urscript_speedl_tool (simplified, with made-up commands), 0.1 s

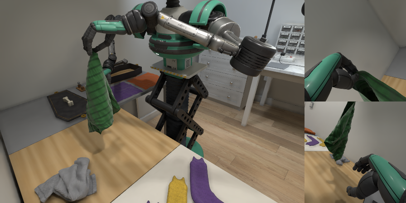R -273 402 835, 2 82 -57, -32 -53 -78, 49, tips 15 15 124, 21 77 125, 4 82 125, -12 83 122, -27 81 109. L -204 138 594, -57 82 -6, 82 57 9, 0, tips 15 -47 121, 18 -59 125, 4 -56 125, -12 -52 122, -28 -53 109. Base. Camera 1330, -2 50 87, 100 5 0

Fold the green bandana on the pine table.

right: speedl(in_tool([0.030, 0.044, 0.017, -0.17, 0.18, 0.52]), a=5)
right: rq_move(153)
right: set_thumb([0.000, -0.048, 0.001])
right: set_index([0.000, -0.010, 0.001])
right: set_middle([0.000, -0.027, 0.001])
right: set_ring([0.000, -0.029, 0.000])
right: set_little([-0.001, 0.016, -0.003])
left: speedl(in_tool([-0.017, -0.014, 0.012, 0.00, 0.00, 0.00]), a=5)
left: rq_move(255)
left: set_thumb([0.000, 0.000, 0.000])
left: set_index([0.000, 0.000, 0.000])
left: set_middle([0.000, 0.000, 0.000])
left: set_ring([0.000, 0.000, 0.000])
left: set_little([0.000, 0.000, 0.000])
set_base([0.000, 0.000, 0.00])
